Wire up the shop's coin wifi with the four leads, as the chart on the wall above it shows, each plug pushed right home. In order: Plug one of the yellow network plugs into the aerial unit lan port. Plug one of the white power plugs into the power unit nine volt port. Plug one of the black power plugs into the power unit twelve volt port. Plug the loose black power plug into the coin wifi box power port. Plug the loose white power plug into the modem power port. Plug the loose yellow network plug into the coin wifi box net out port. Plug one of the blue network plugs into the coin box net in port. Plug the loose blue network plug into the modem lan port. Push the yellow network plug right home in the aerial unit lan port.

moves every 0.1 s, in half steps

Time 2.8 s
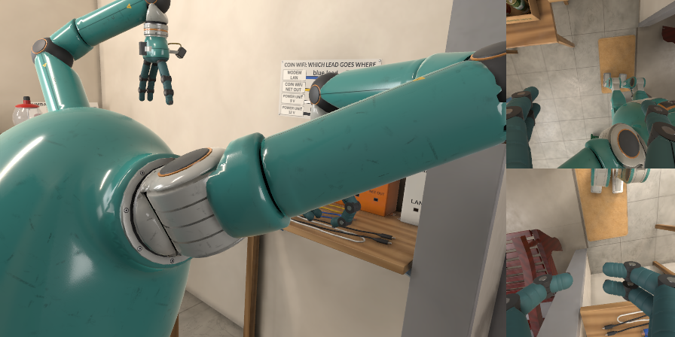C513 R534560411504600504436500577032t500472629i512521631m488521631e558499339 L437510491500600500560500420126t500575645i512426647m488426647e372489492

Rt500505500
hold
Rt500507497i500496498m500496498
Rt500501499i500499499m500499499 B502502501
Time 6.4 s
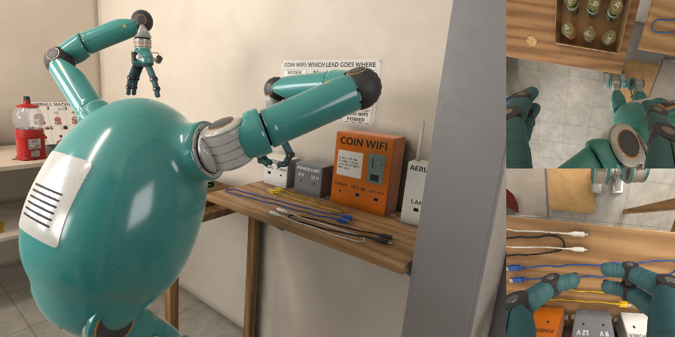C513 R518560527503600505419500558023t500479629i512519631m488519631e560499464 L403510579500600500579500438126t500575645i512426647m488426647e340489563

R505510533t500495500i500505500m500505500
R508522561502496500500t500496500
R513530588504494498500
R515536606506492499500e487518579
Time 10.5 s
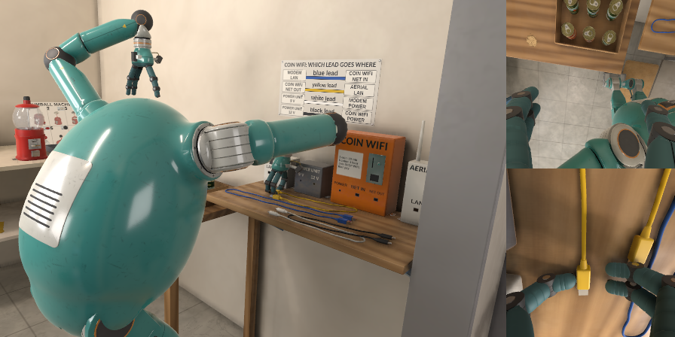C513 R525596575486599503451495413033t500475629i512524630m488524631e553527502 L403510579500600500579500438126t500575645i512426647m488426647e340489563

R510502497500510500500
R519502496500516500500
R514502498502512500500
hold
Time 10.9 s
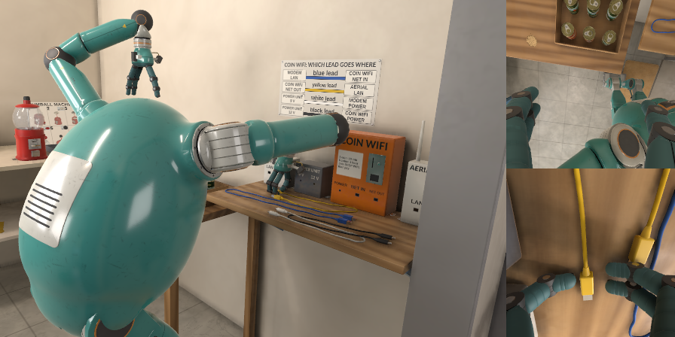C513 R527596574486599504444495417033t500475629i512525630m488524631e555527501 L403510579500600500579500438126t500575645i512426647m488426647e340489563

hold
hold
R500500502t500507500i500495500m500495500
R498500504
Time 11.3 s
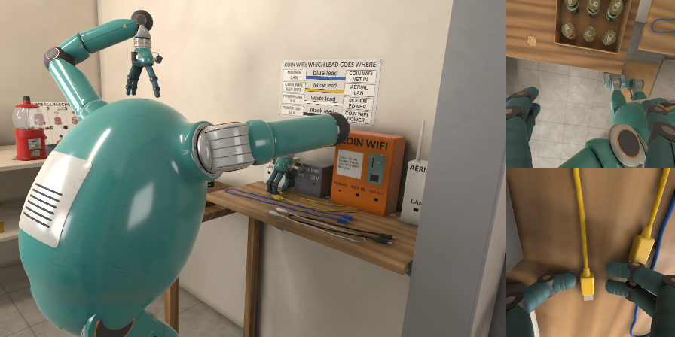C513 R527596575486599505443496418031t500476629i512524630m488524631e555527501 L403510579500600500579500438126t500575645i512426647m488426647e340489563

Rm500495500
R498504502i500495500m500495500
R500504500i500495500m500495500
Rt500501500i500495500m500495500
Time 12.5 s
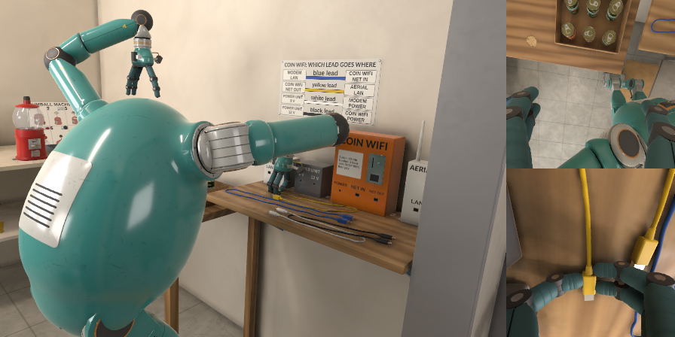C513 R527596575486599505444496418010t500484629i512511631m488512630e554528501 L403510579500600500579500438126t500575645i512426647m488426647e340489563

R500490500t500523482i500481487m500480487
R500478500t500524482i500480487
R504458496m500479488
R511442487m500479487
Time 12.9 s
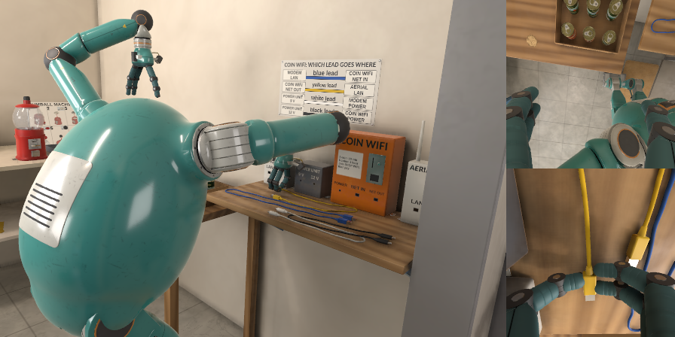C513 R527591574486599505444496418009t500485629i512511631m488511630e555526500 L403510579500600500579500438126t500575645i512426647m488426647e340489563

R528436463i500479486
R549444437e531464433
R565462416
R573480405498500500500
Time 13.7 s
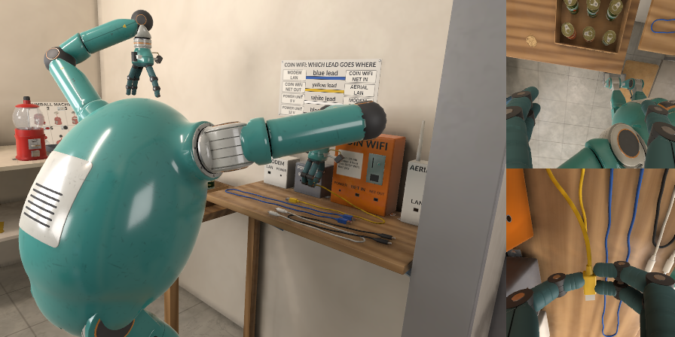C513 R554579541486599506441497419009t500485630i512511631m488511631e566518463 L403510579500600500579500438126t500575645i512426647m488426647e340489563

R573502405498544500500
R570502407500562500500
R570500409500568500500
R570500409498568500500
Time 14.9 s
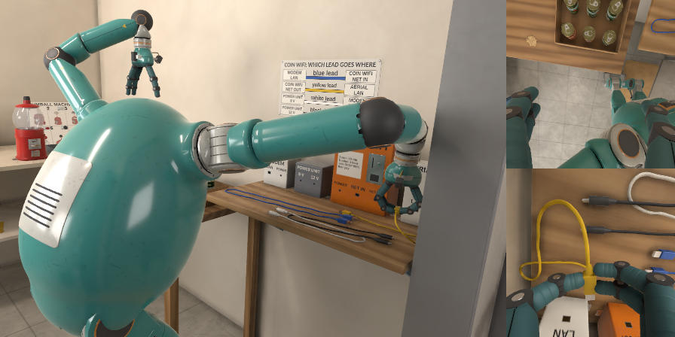C513 R603581489503599515413495549009t500485630i512511631m488511631e557515421 L403510579500600500579500438126t500575645i512426647m488426647e340489563

R561522549500544498500e531512564
R545518547498528498500
R529510533500514498500
R516510518500506500500
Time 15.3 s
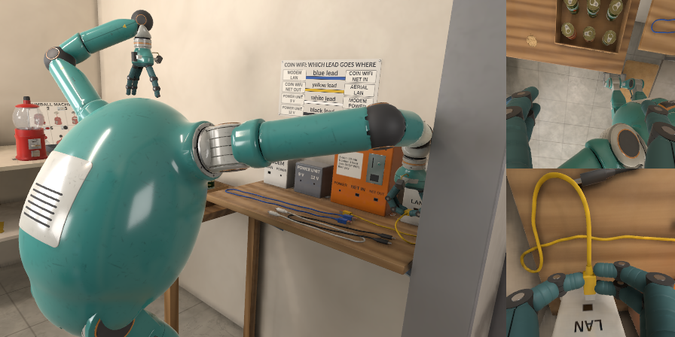C513 R614585498507599514427496568009t500485630i512511631m488511631e563518433 L403510579500600500579500438126t500575645i512426647m488426647e340488563

hold
R502500502
hold
hold
hold
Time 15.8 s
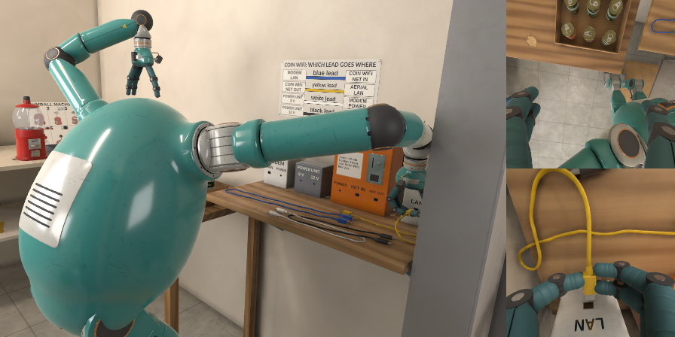C513 R615586499507599514427496569009t500485630i512511631m488511631e563518434 L403510579500600500579500438126t500575645i512426647m488426647e340489563

R504498500498498502500
R508494503497498506500
R508492505497498508500
R508492503495496508500
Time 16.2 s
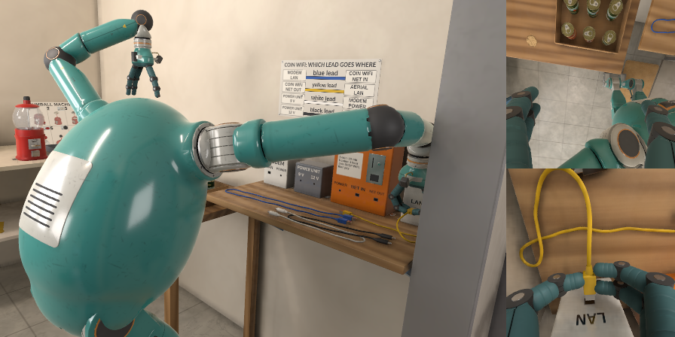C513 R616584499503599512427494568009t500485630i512511631m488511631e564519437 L403510579500600500579500438126t500575645i512426647m488426647e340489563

R506496503
R506500505
R505500507
R507500507
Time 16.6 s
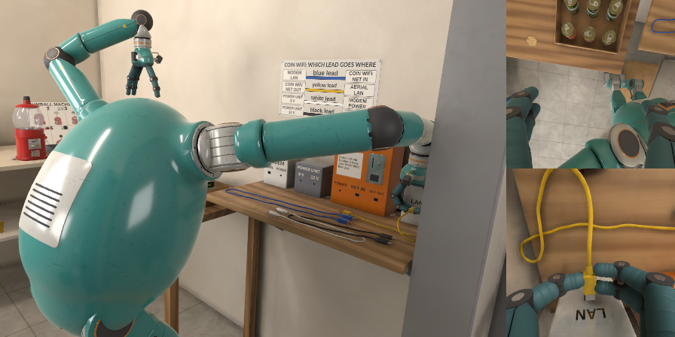C513 R617584501502599511426494567009t500485630i512511631m488511631e565519440 L403510579500600500579500438126t500575645i512426647m488426647e340489563

R507500507
R505500509502500498500
R507498513504500496500
R508498515504500496500
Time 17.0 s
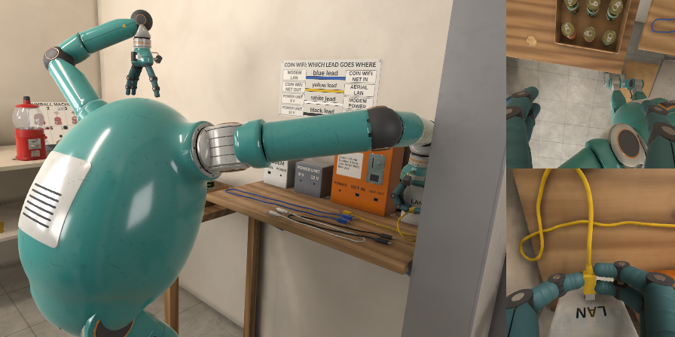C513 R618584501503599512426494567009t500485630i512511631m488511631e565520441 L403510579500600500579500438126t500575645i512426647m488426647e340489563

R510498517504500496500
R512498521
R512498521504500496500i500479484m500480488
R510498519
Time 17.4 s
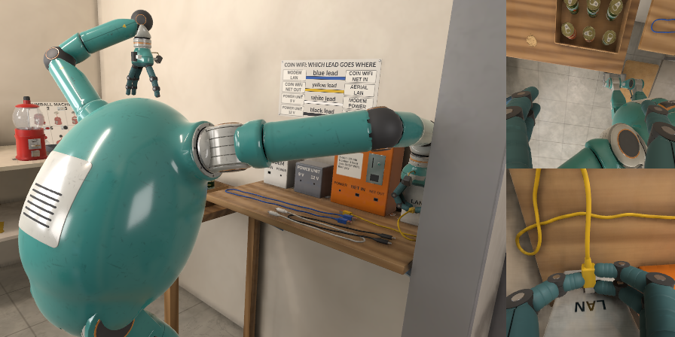C513 R619584503505599514427494568009t500485630i512511630m488511632e565520442 L403510579500600500579500438126t500575645i512426647m488426647e340489563

R510498519504498496500
R508494521
hold
R504494519
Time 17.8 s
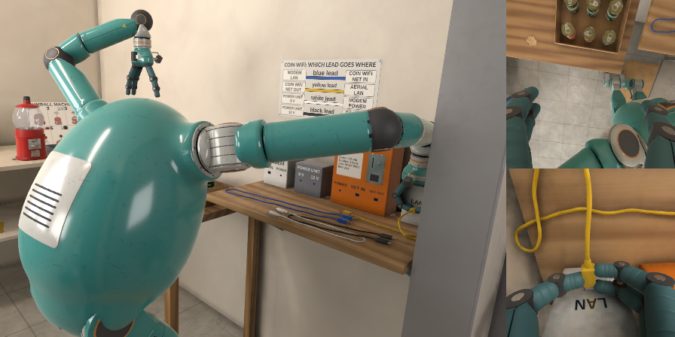C513 R620584504505599514426494567009t500485630i512511630m488511632e566520442 L403510579500600500579500438126t500575645i512426647m488426647e340489563

hold
hold
hold
R501496508t500519486i500484489m500484490
R500500500t500507496i500494497m500494497
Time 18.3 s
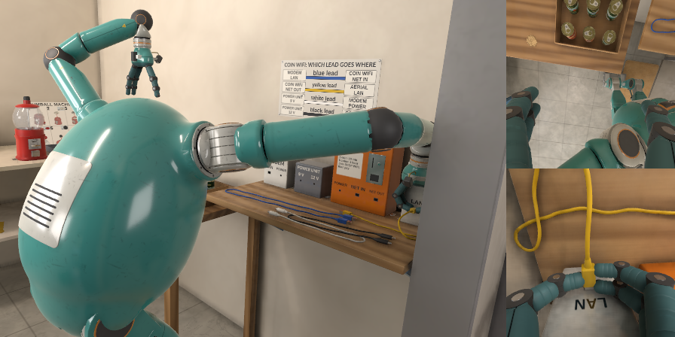C513 R620584504506599514426495567009t500485630i512511630m488511632e566520442 L403510579500600500579500438126t500575645i512426647m488426647e340489563

R500500500t500499500i500501500m500501500
R498500500t500498500i500502500m500502500
R494500495t500497500i500503500m500503500
R491500491t500496500i500504500m500504500
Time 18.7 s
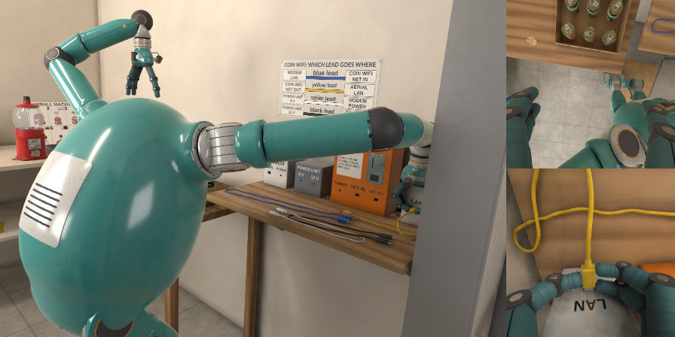C513 R620585503506599515426494567014t500482630i512513630m488513632e565520440 L403510579500600500579500438126t500575645i512426647m488426647e340489563

R493500491t500495499i500507500m500507499
R496500496t500498499i500505500
R498500498t500500499i500503500m500503498
Rm500501499
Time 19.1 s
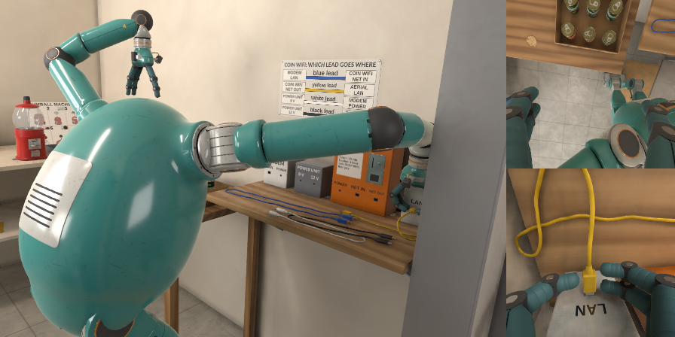C513 R619584502506599515426494567022t500479629i512519630m488519631e565520439 L403510579500600500579500438126t500575645i512426647m488426647e340489563

hold
Rt500501500
Rt500505500i500496500m500496500
Rm500495500
Ri500495500
Rt500503500i500495500m500495500
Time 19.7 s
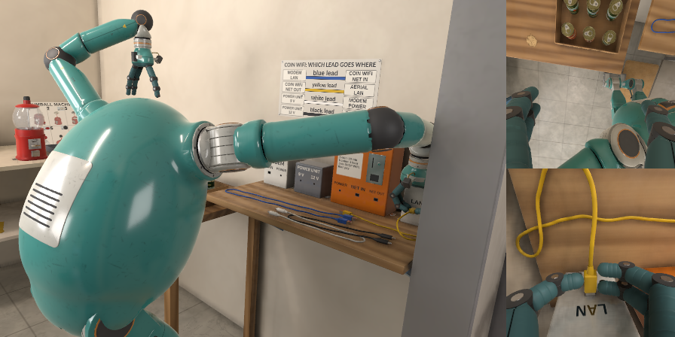C513 R619584502506599515426494567014t500484629i512515630m488515631e565520439 L403510579500600500579500438126t500575645i512426647m488426647e340489563

Rt500503500i500495500m500495500
Rt500498500i500495500m500499500
Rt500499500i500500501
Rt500509495i500493496m500492496
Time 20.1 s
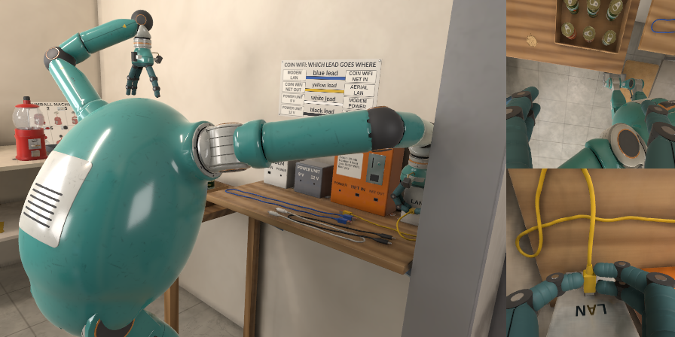C513 R619584502506599515426494567012t500483630i512511631m488513631e565520439 L403510579500600500579500438126t500575645i512426647m488426647e340489563

Rt500519488i500487491m500485491
Rt500524482i500481487m500480487
Ri500481486
Rt500524482i500479486m500480487
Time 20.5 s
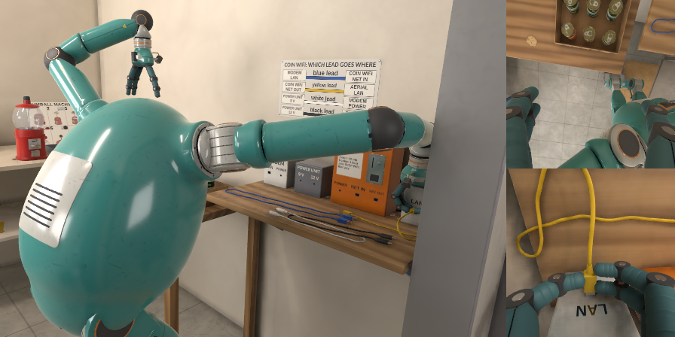C513 R619584502506599515426494567009t500485629i512512631m488512630e565520439 L403510579500600500579500438126t500575645i512426647m488426647e340489563

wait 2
Ri500479485m500479487
hold
R500500502
R501500506
R503500508
R505498513
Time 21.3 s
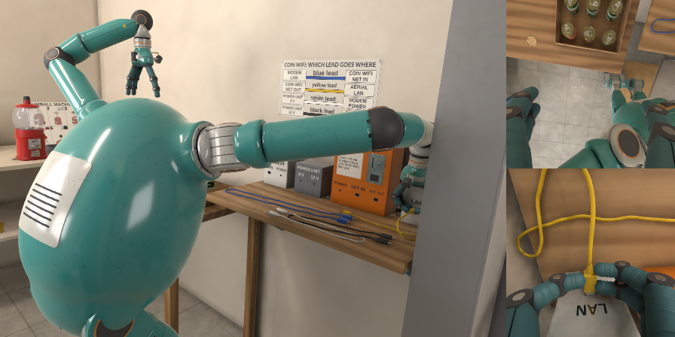C513 R619584502506599515426494567009t500486629i512512631m488512631e565520439 L403510579500600500579500438126t500575645i512426647m488426647e340489563

R506498515
R508498519
R508498521
R508496519
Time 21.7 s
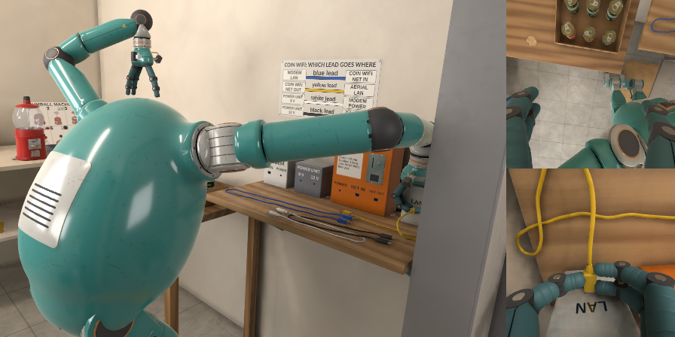C513 R620584503506599515426494567009t500486630i512512631m488512631e565520441 L403510578500600500579500438126t500575645i512426647m488426647e340489563

hold
hold
hold
R501498508t500513491i500488493m500489494
R500500502t500501500i500499500m500499500
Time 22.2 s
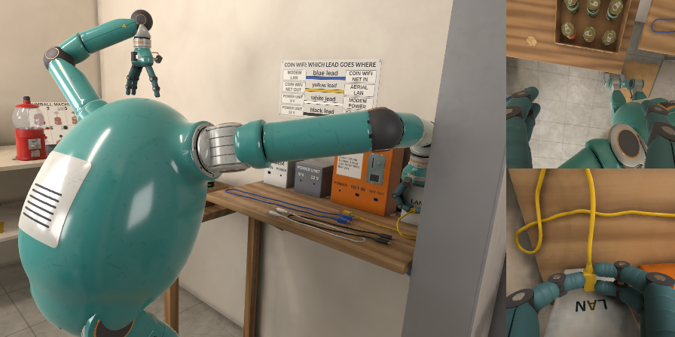C513 R620584503506599515426494567009t500486630i512511631m488511631e565520441 L403510579500600500579500438126t500575645i512426647m488426647e340489563

R500500500t500498500i500501500m500501500
Rt500497500i500503500m500503500
Rt500496500i500505500m500504500
R500496500t500495500i500507500m500506500
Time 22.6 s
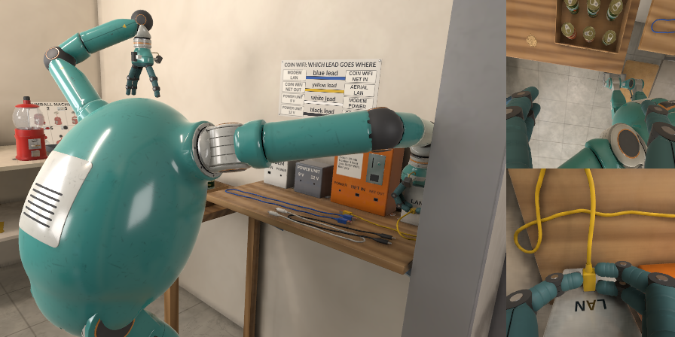C513 R620584503506599515426494567014t500482630i512514631m488514631e565520440 L403510579500600500579500438126t500575645i512426647m488426647e340489563

R496486498t500497499i500505500
R489474491500496500500t500499499
R466470480500482500500t500501499
R438474475500466500500
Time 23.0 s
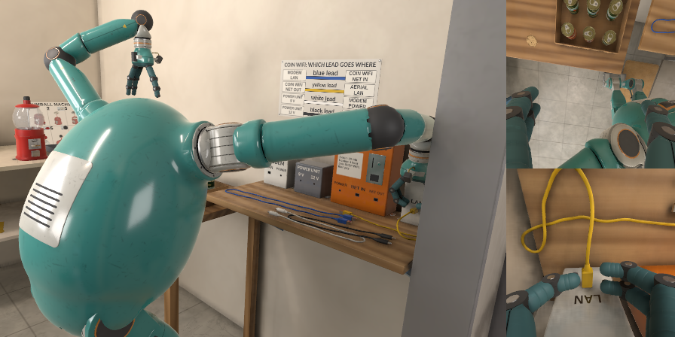C513 R618580502505599516424494564022t500479629i512518631m488518631e564518436 L403510579500600500579500438126t500575645i512426647m488426647e340489563

R408486492498452500500t500501500
R387496518498444502500
R382502536498440502500
R381502540498438502500
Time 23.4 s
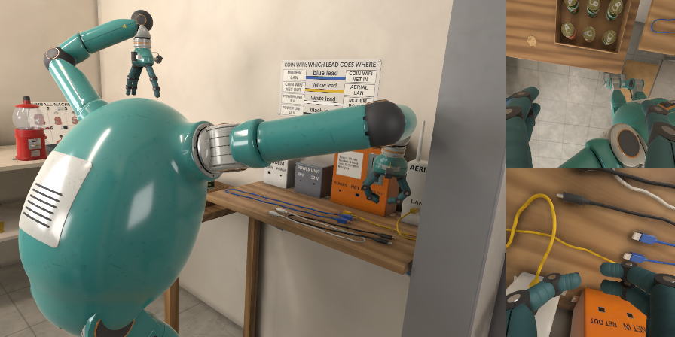C513 R594578503499599515404495527021t500481629i512518631m488519631e561516428 L403510579500600500579500438126t500575645i512426647m488426647e340489563

R381502540498438502500
R381502540498440502500e504492519
R383502540498440500500
R383500540500438500500
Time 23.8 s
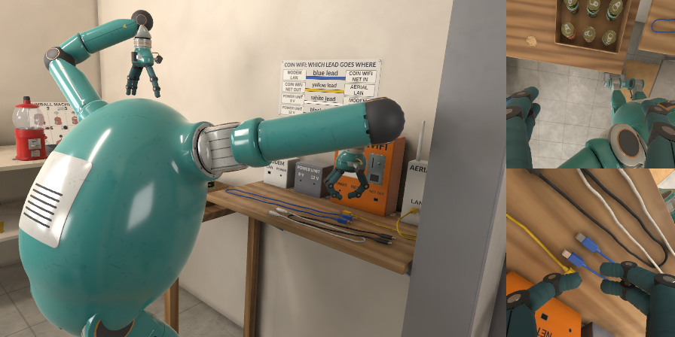C513 R571578511494599512401496487021t500481629i512519631m488519631e562515431 L403510579500600500579500438126t500575645i512426647m488426647e340489563

R381502538498438502500
R383504538498440502500
R389506536500444500500
R400508534500450500500
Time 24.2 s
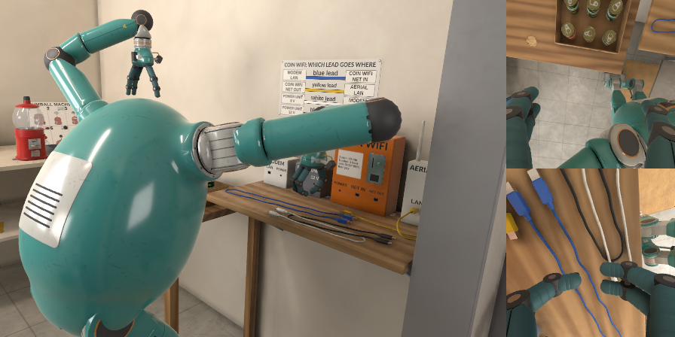C513 R542579520490599506420496440021t500481629i512519631m488519631e565515444 L403510579500600500579500438126t500575645i512426647m488426647e340489563

R419508527500464500500
R437510521500478500500e502496555
R456508513500488500500
R475504507
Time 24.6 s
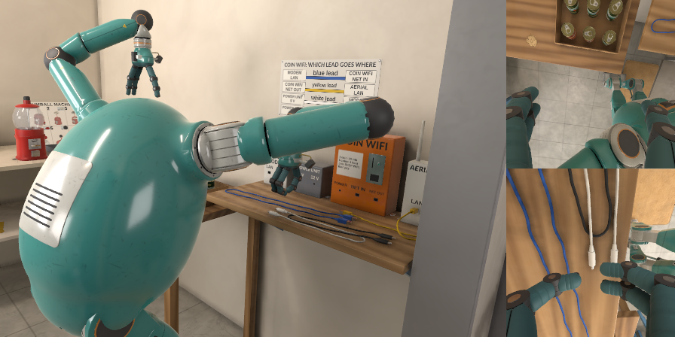C513 R527581525490599504434497425021t500481629i512519631m488519631e566515456 L403510579500600500579500438126t500575645i512426647m488426647e340488563

R490502503
R498500502
hold
hold
R502512498
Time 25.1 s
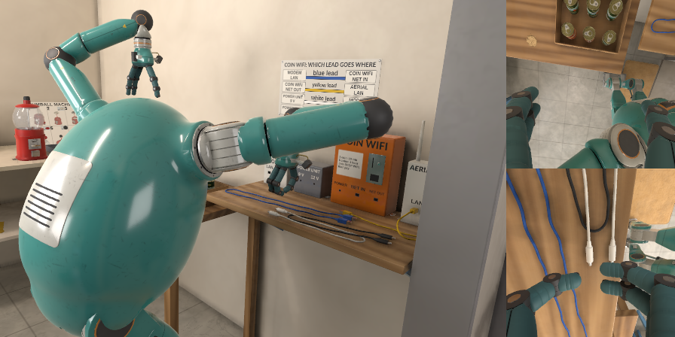C513 R526581525490599504434496425021t500481629i512519631m488519631e566515457 L403510579500600500579500438126t500575645i512426647m488426647e340488563

R505526494
R507542491500502502500
R507550489
R505548490
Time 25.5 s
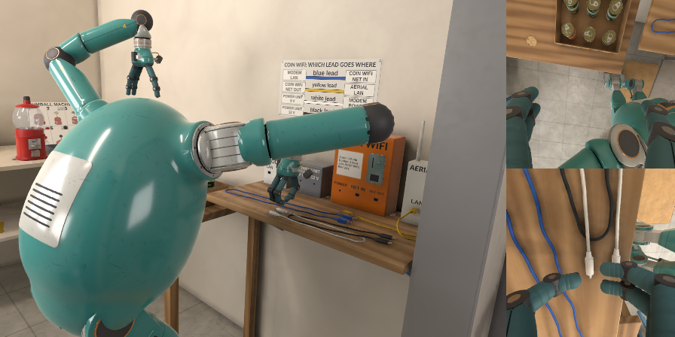C513 R527590523489599504433496425021t500481629i512519631m488519631e567519456 L403510579500600500579500438126t500575645i512426647m488426647e340489563

R502538496
R500526498
R500516500
R500508500
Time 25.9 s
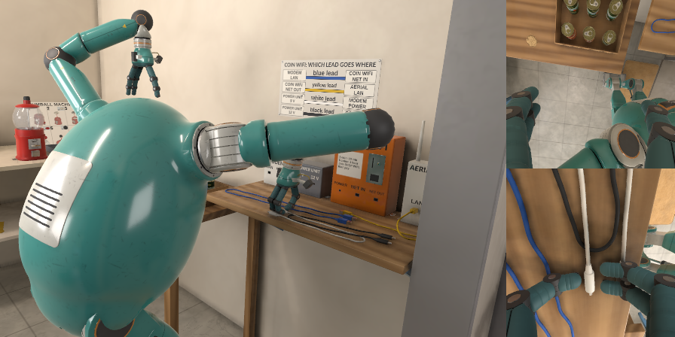C513 R527596523489599504433496425021t500481629i512519631m488519631e567521456 L403510579500600500579500438126t500575645i512426647m488426647e340489563

hold
Ri500500499m500499499
hold
Rt500504501i500495500m500495500
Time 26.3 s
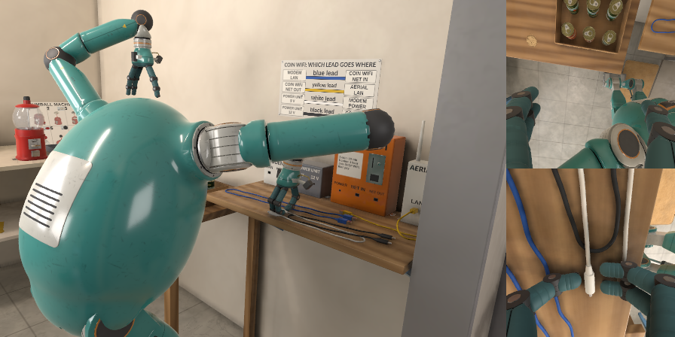C513 R527596523489599504433496425020t500481629i512518630m488518630e567522456 L403510579500600500579500438126t500575645i512426647m488426647e340489563

R500500498t500505500
hold
R502502498t500504500i500495500m500495500
Rt500503500i500495500m500495500
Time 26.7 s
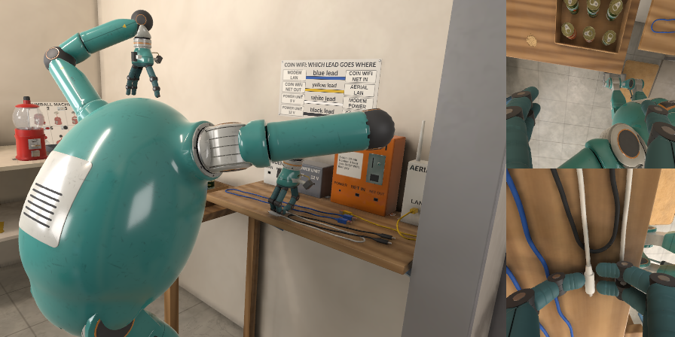C513 R527596523489599504433496425011t500485630i512514631m488513631e567522456 L403510579500600500579500438126t500575645i512426647m488426647e340488563

Rt500503500i500495500m500495500
Rt500504500i500495500m500495500
R500504498500500500500t500499500i500495500m500501500
Rt500500499i500499500m500499500
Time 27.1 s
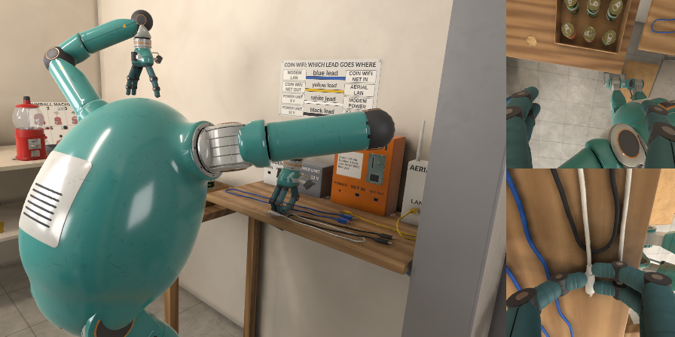C513 R527596523489599504434495425005t500487630i512509631m488510631e567521456 L403510579500600500579500438126t500575645i512426647m488426647e340488563

Rt500507495i500495497m500494497
R502502500t500505497i500498498m500496498
R502494500t500504498i500499499m500497499
R500480500500504498500t500504498i500498499
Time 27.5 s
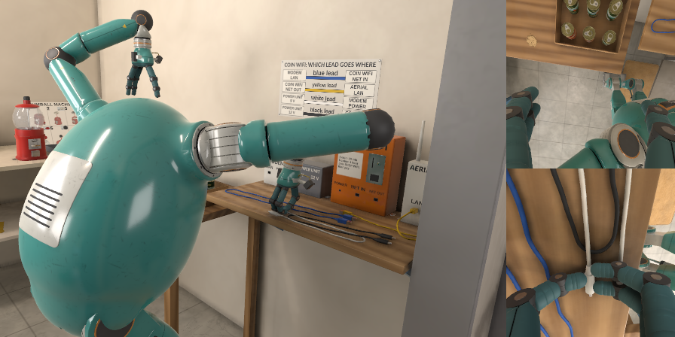C513 R528596523489599504434495425005t500487630i512508631m488510631e567521455 L403510579500600500579500438126t500575645i512426647m488426647e340489563

R500462504500518500500t500505497i500497498m500496498
R503450512500534500500m500495497
R507446533500550500500e495474513
R509448551500562500500t500506497i500496498m500494497e495478532
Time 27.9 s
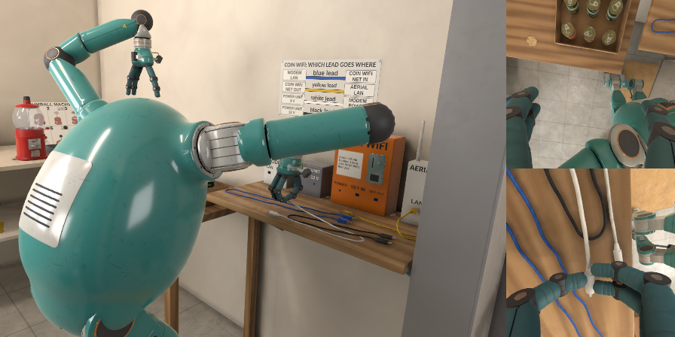C513 R528586526490599507418495444005t500487630i512508630m488510631e566517456 L403510579500600500579500438126t500575645i512426647m488426647e340488563

R511460568498568500500e495482550
R512474580500572500500t500508496i500495497m500493497
R511488586500572498500
R513496586500572498500
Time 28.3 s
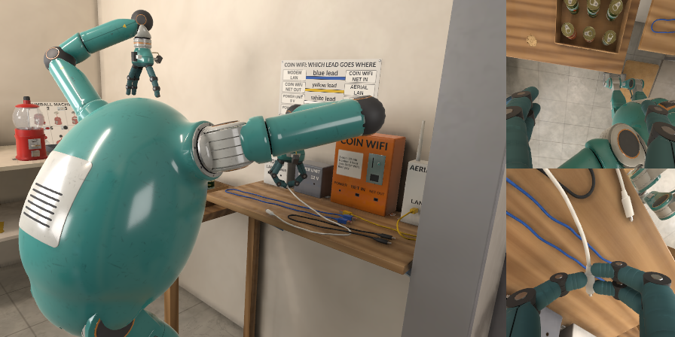C513 R531579542494599510400495493005t500487630i512508631m488510631e565515469 L403510579500600500579500438126t500575645i512426647m488426647e340488563

R515500586500572500500t500509494i500493496m500492495
R515504584500570500500e478496574
R518510580500568498500t500510494m500491495
R521514571502562498500
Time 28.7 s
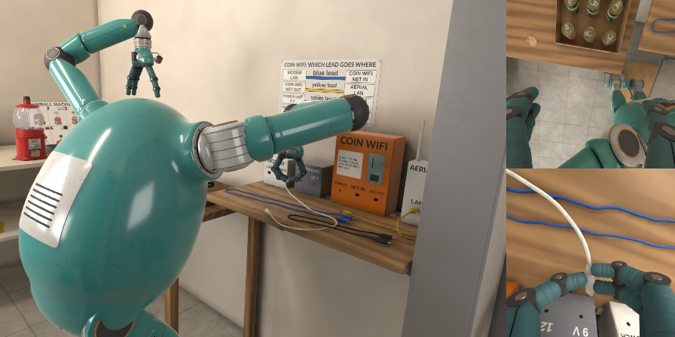C513 R534580561500599511410495544005t500487630i512508631m488510631e560515485 L403510579500600500579500438126t500575645i512426647m488426647e340489563

R524522555502552498500t500511493i500492495m500490494
R526524539500538498500
R521520526500520500500
R514514516502508500500t500512492i500491495m500489494
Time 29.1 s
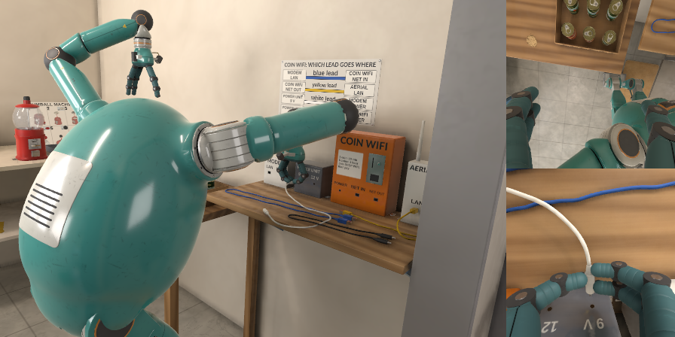C513 R539585570504599511427496568005t500487630i512508631m488510631e557518493 L403510579500600500579500438126t500575645i512426647m488426647e340489563

R507508507
Rt500513491i500490494m500488493
hold
hold
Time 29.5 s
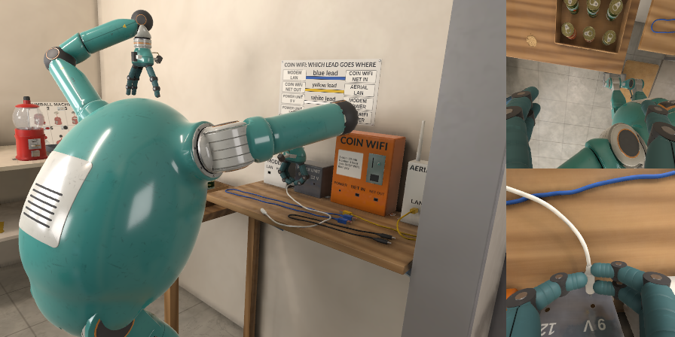C513 R540586571504599511428495569005t500487630i512508631m488510631e557519493 L403510579500600500579500438126t500575645i512426647m488426647e340489563

Rt500515490i500489493m500487492
hold
hold
Rt500516489i500488492m500486491
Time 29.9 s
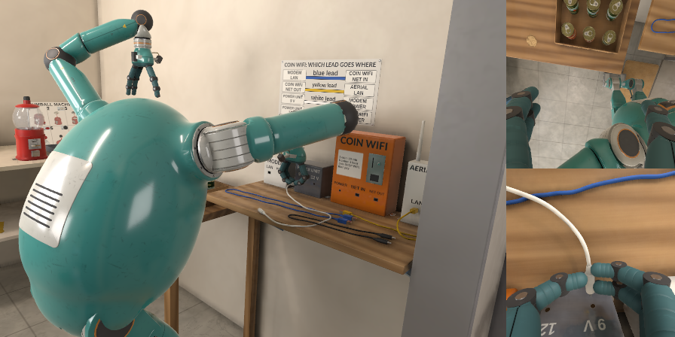C513 R540586571504599511428495569004t500488630i512508631m488510631e557519493 L403510579500600500579500438126t500575645i512426647m488426647e340489563

hold
Rt500517488i500487492m500485491
hold
Rt500518487i500486491m500484490
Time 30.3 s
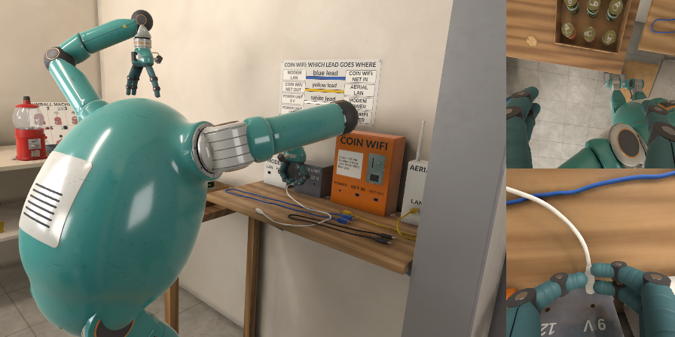C513 R540586571504599511428495569004t500488630i512508631m488510631e557519493 L403510579500600500579500438126t500575645i512426647m488426647e340489563

hold
hold
Rt500519486i500485490m500483489
hold
